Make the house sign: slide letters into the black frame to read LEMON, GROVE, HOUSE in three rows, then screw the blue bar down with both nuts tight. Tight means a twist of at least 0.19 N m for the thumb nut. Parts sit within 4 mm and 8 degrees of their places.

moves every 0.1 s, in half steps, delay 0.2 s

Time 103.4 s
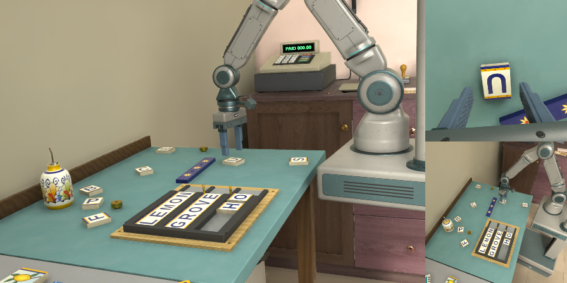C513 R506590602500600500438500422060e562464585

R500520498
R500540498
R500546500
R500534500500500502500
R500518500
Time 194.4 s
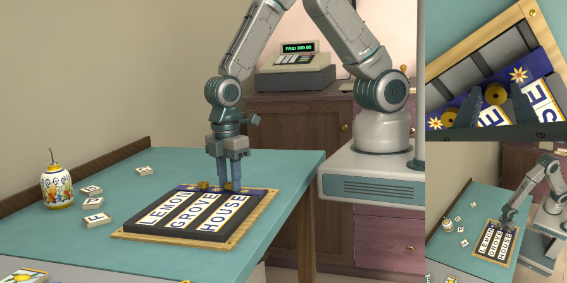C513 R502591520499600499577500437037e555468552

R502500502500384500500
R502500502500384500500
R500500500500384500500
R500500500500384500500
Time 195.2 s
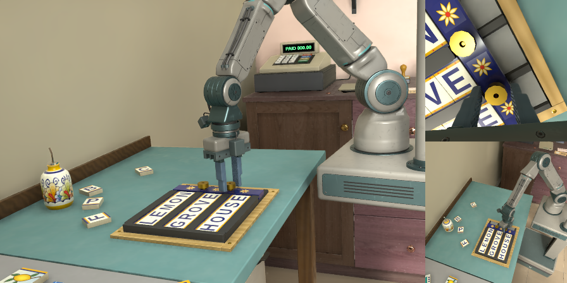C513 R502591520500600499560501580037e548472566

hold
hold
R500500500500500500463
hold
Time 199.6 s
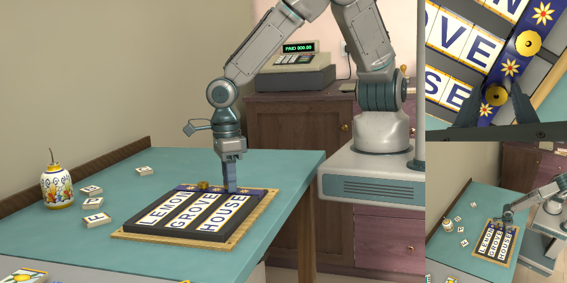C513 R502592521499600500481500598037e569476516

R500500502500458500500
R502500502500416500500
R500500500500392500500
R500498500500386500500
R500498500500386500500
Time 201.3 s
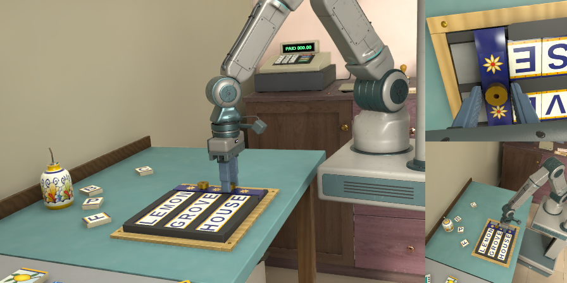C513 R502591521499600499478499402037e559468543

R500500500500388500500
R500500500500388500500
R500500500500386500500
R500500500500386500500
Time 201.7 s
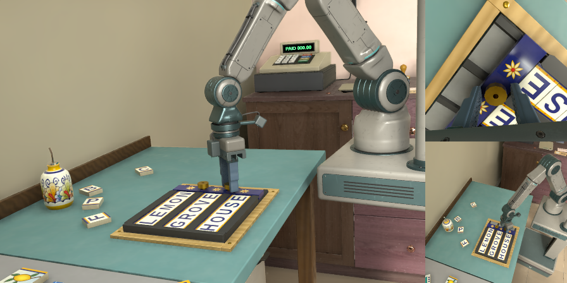C513 R502591520499600499553500415037e556468549

R500500500500386500500
R500500502500388500500
R502500502500394500500
R502500500500430500500
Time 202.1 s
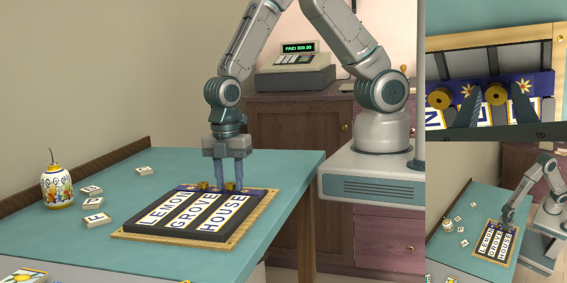C513 R502591520500600499598500478037e553469556

hold
hold
R500500500500500500463
hold
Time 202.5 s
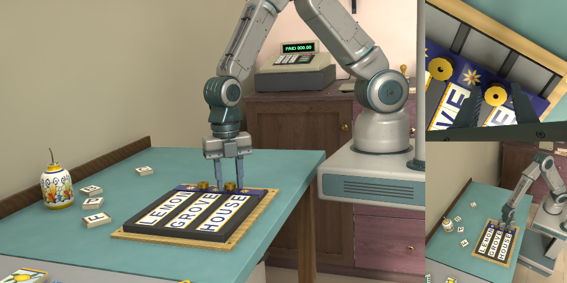C513 R502591520500600499598500518037e552470559

hold
hold
R500500502500508500500
R500500502500546500500
R500500502500588500500
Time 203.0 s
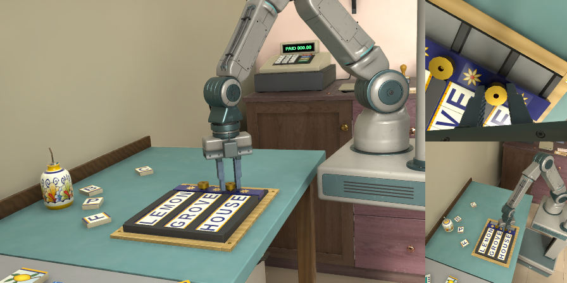C513 R502591520500600499598500518026e552470558

R500500500500612500500
R500500500500618500500
R500500500500618500500
R500500500500618500500
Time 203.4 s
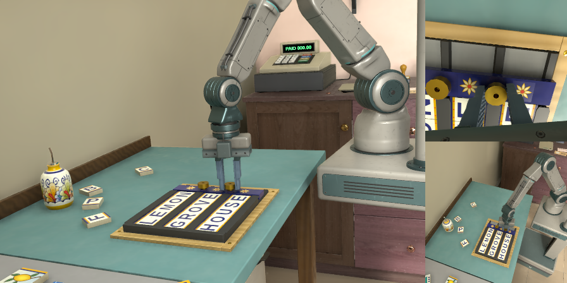C513 R502592520499600499592500460026e554469553

R500500500500616500500
R502500500500618500500e517500458
R502500500500618500500
R502500500500618500500
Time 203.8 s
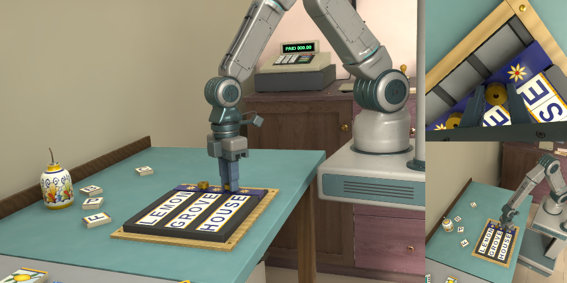C513 R502592521499600499534500406026e557468546

R500500500500616500500
R500500500500616500500
R500500500500618500500
R500500500500618500500
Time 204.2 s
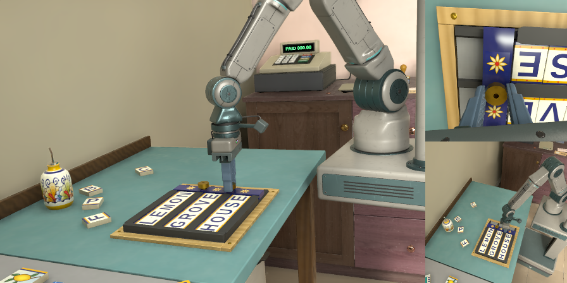C513 R502592521499600500455499411026e560468539

R500500500500618500500
R500500500500618500500
R500500500500618500500
R500500500500616500500
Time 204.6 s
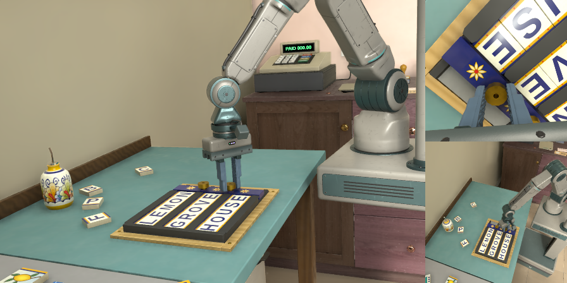C513 R502592521499600500404499471026e563470532

R500500500500616500500e517514456
R500500500500618500500
R500500500500618500500
R500500500500618500500
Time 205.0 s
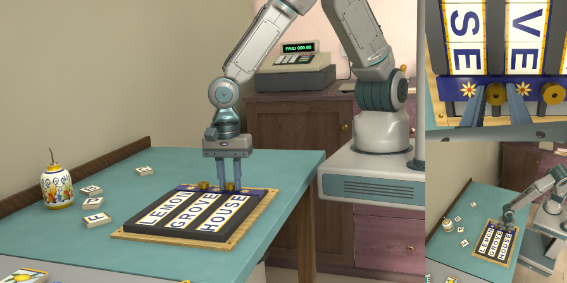C513 R502592521499600500409499541026e566471526

R498500500500618500500
R500500500500610500500e518526451
R498500500500572500500
R500500500
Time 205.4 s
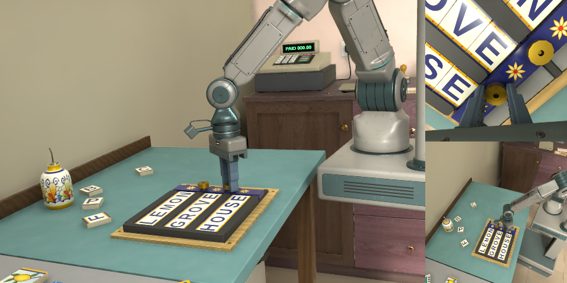C513 R502592521500600500477500597026e570476515

hold
R500500500500500500500
hold
hold
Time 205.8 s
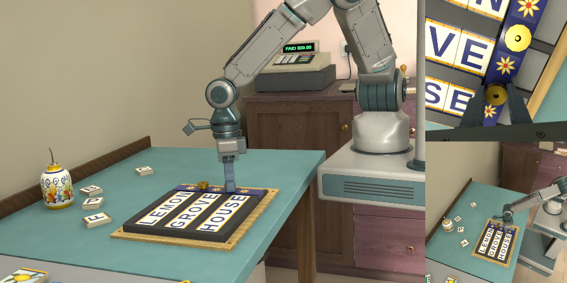C513 R502592521500600500499500600026e570478513

R500500500500500500511
hold
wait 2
R500500502500476500500
R500500502500434500500
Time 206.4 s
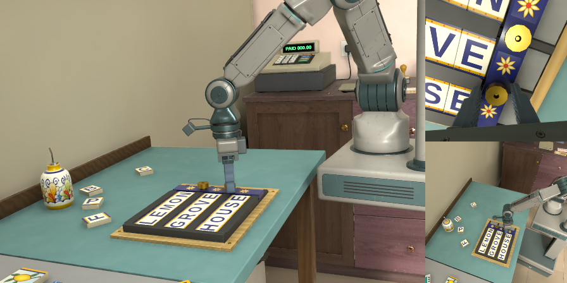C513 R502592521500600500499500600037e570478513

R500500502500400500500
R500498500500388502500
R500498500500386500500
R500498500500386500500
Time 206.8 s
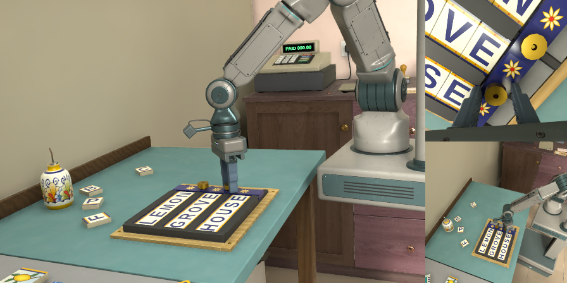C513 R502592521500600500453499588037e568474519

R500500500500388500500
R500500500500388500500
R500500500500386500500
R500500500500386500500e488490532
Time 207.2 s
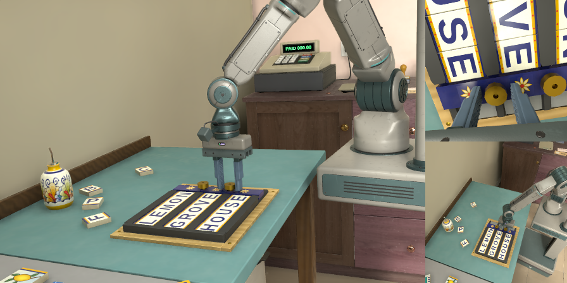C513 R502592521499600500408499538037e566472525

R502500500500388500500
R502500500500388500500
R500498500500386498500
R500500502500386498500
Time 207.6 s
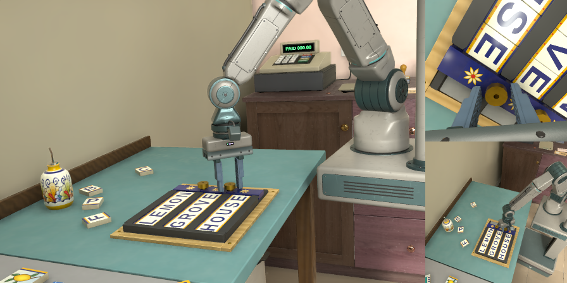C513 R502592520499600500412499453037e563469534

R500500500500386500500
R500500500500388500500
R500498500500388500500
R500500500500388500500
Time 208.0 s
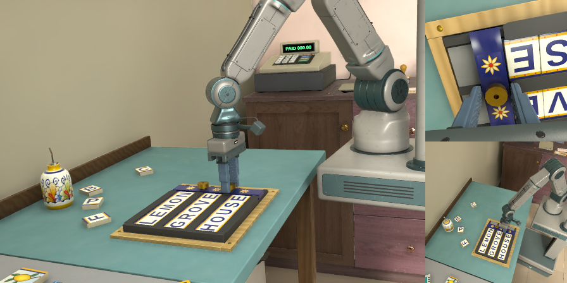C513 R502592521499600500471499404037e559468541

R500500500500386500500
R500500500500386500500
R500500502500386500500
R500500502500388500500
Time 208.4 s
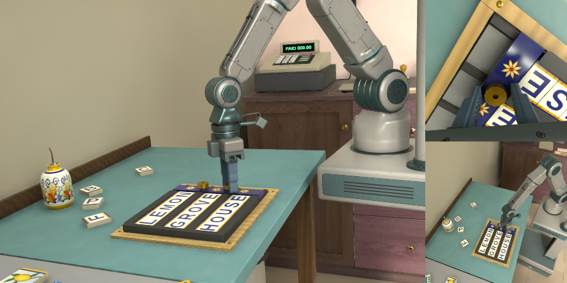C513 R502592520499600500547500412037e556468548

R500500500500388500500e489504528
R500500500500388500500
R500500500500410500500
R500498500500452500500
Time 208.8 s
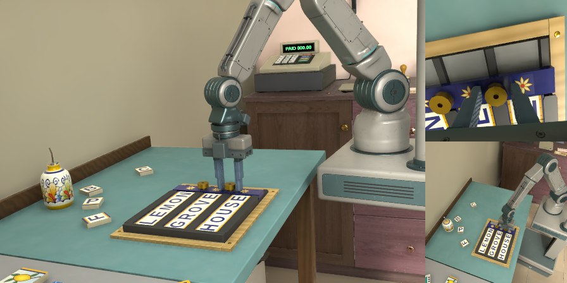C513 R502592520499600499595501470037e554469554

R500500500
R502500500500498500500
R500500502500500500463
hold
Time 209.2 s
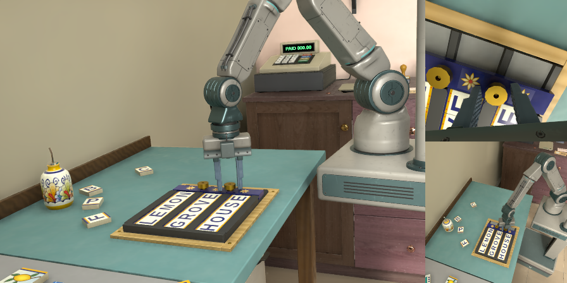C513 R502592520499600499600501501037e553469556

R500500500
hold
R500500500500524500500
R500500500500566500500
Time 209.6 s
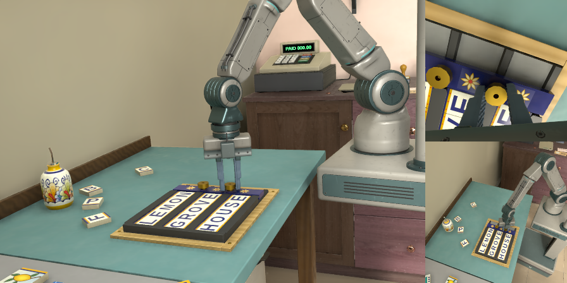C513 R502592520499600499600501501026e553469556

R500500500500600500500
R500500500500614500500
R500500500500614500500
R500500500500614500500
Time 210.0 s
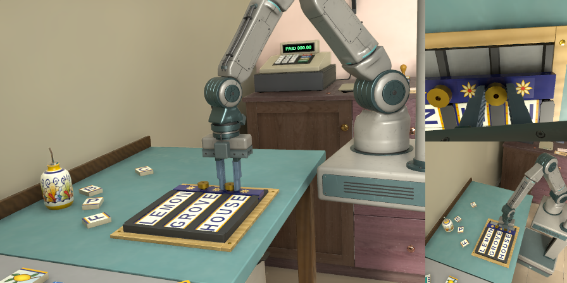C513 R502592520499600499584500446026e555469551

R500500500500614500500
R500500500500614500500
R500500500500614500500
R500500500500614500500e515502460
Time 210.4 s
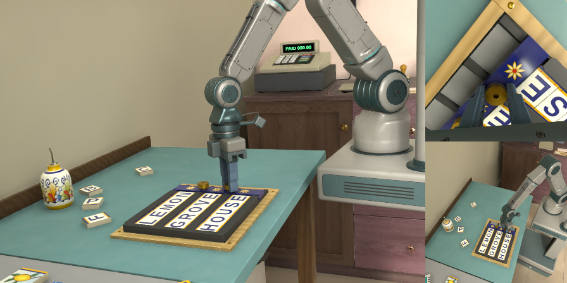C513 R502592521499600500521500402026e558468545

R500500500500614500500
R500500500500614500500
R500500500500614500500
R500500500500614500500
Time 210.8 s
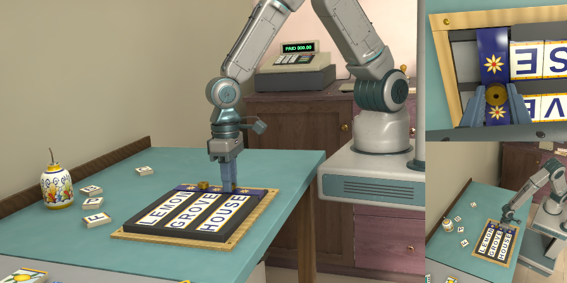C513 R502592521499600500446499416026e561469537

R500500500500616500500
R500500500500616500500
R500500500500614500500
R500500500500614500500
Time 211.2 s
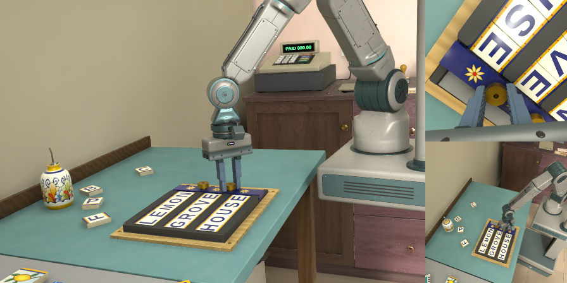C513 R502592521499600500402499480026e564470530

R500500500500614500500e517514456
R500500500500614500500
R500500500500614500500
R500500500500614500500
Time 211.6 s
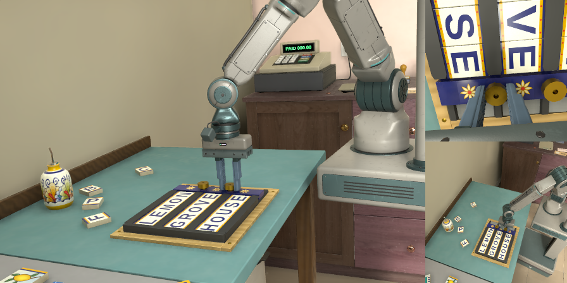C513 R502592521499600500417499556026e567473522

R500500500500614500500
R500502500500614500500
R500500500500590500500e517528454
R500500500500548500500
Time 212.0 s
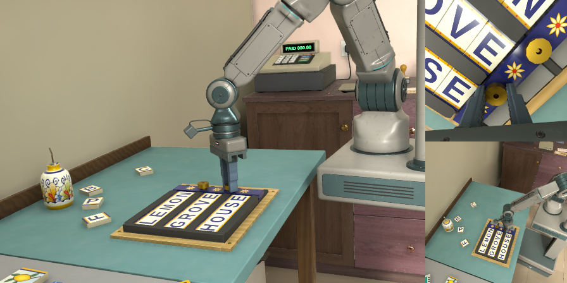C513 R502592521499600500481500598026e570476515

hold
R500500500502502500500
hold
hold
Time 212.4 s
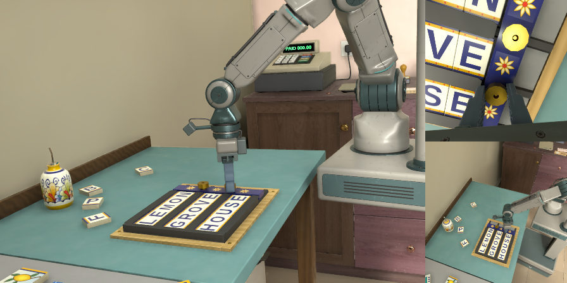C513 R502592521499600500503500600026e571479510

R500500500500498500511
hold
hold
hold
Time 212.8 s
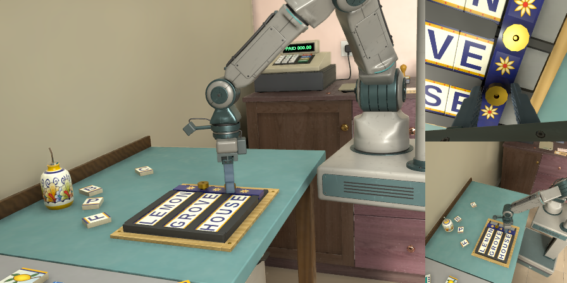C513 R502592521499600500502500600037e571479511

R500500502500494500500
R500500502500458500500
R500500502500416500500
R500498500500392500500
R500498500500386500500
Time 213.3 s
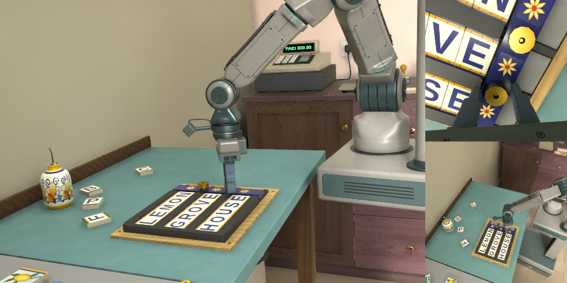C513 R502592521499600500475499597037e570477514

R500500500500386500500
R500500500500386500500
R500500500500388500500
R500498500500388500500
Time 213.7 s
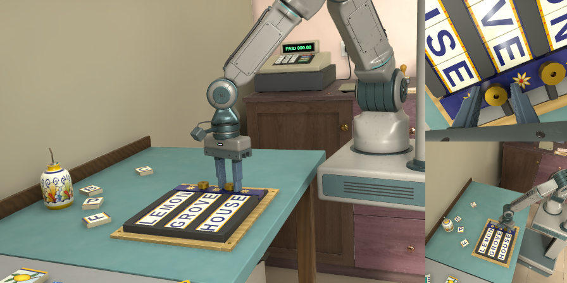C513 R502592521499600500414499551037e567473522

R500500502500386500500
R500500502500386500500
R502500500500386500500
R502500500500388500500
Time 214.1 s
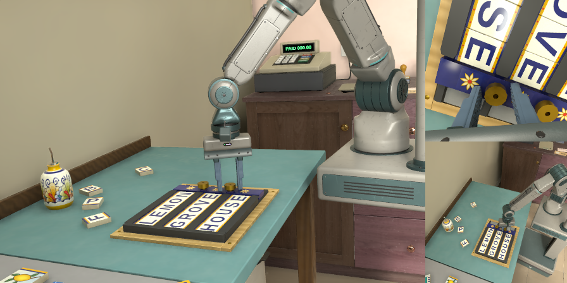C513 R502592521499600500403499475037e564470530

R500498500500388500500
R500500500500388500500e487496528
R500500500500386500500
R502500500500386500500
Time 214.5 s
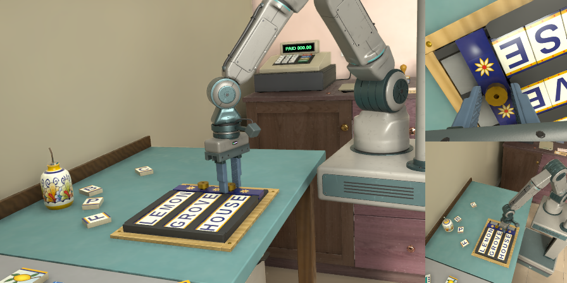C513 R502592521499600500449499414037e561469537

R500498502500386500500
R500498502500388500500
R500500500502388500500
R500500500502386500500
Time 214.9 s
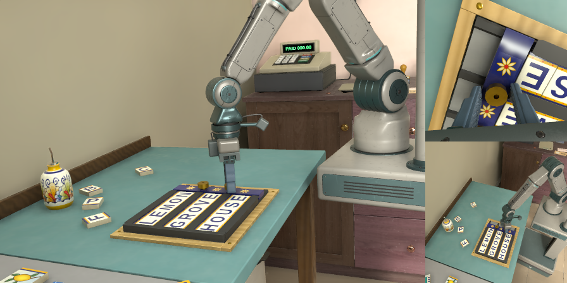C513 R502592521499600499525499403037e558468544

R500500500500386500500
R500500500500386500500
R500500500500388500500
R500500500500394500500
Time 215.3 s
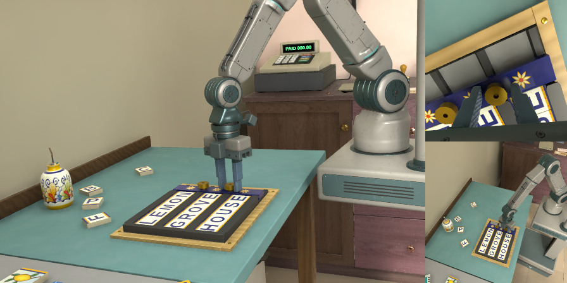C513 R502592521499600499586500449037e555468550

R500500500500430500500
hold
hold
R500500500500500500463
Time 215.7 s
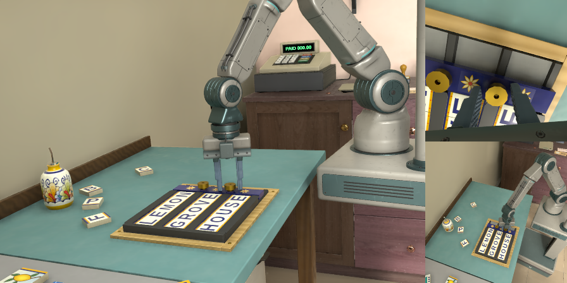C513 R502592520499600499600501497037e553469555

hold
hold
hold
R500500502500508500500
R500500502500542500500
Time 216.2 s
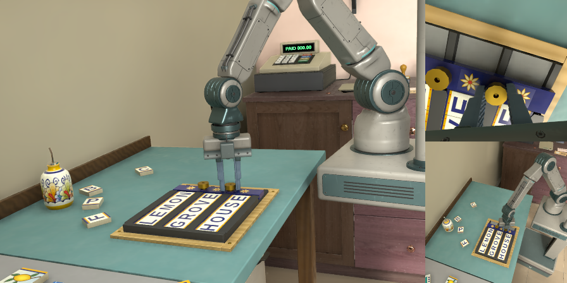C513 R502592520499600499600501498026e553469554

R500500502500582500500
R500500500500604500500e514496464
R500500500500608500500
R502500500500608500500
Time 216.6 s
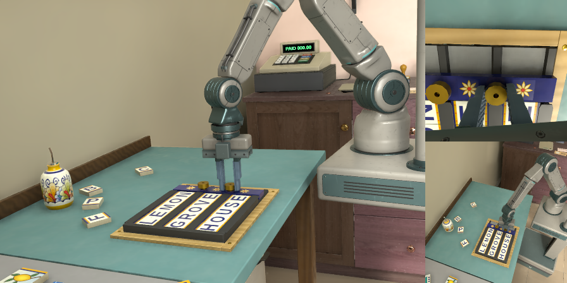C513 R502592520499600499589501454026e555468550

R502500500500610500500
R500500500500612500500
R500500500500612500500
R500500500500610500500
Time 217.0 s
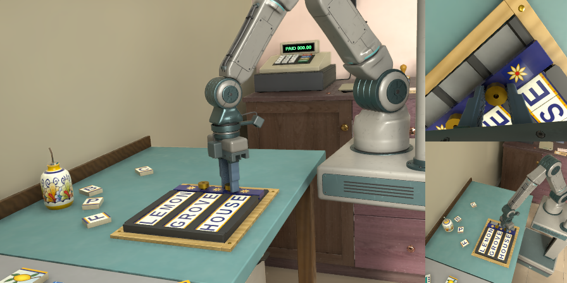C513 R502592521499600500543500410028e557468546

R500500500500608500500e516504464
R500500500498610500500
R500500500500612500500
R500500500500612500500
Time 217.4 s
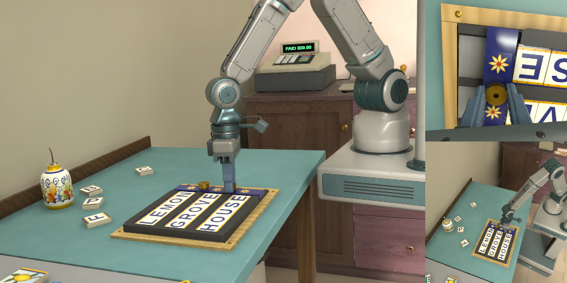C513 R502592521499600500461499408028e561469538

R500502500500610500500
R500502500500610500500
R500502498500610500500
R500500498500612500500e517512458
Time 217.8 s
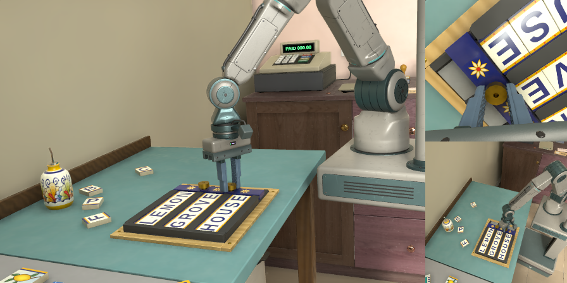C513 R502592521500600500409499459028e563470531

R498500500500604502500
R498500500500568502500
R498500500500530500500
hold
